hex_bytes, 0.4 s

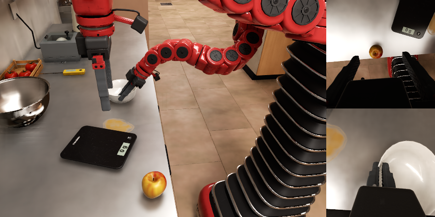R -175 563 878, -62 79 1, -30 -24 92, 5. L -122 290 466, 0 100 0, -12 0 99, 80. Camera 614, 0 58 82, 100 0 0

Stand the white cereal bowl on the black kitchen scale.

83E81C7AB800800800FFF800800800800800800000
